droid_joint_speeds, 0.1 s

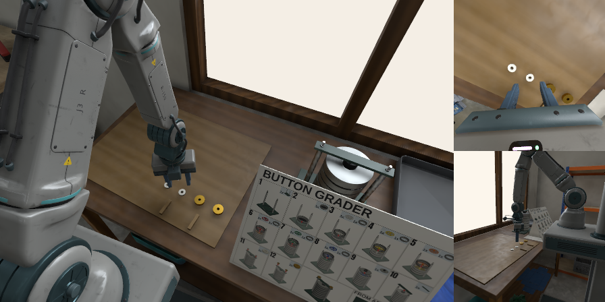R joints -2 41 -1 134 6 6 -32, 411 6 76, 1 0 -100, 46 -89 1, 44. Torso joints 589. Base. Camera 59 -265 753, 59 21 -78, 35 -94 2

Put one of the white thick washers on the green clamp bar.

[0.01, 0.09, 0.01, -0.02, 0.00, -0.07, 0.00, 0.60, -0.001, 0.000, 0.000, 0.00]
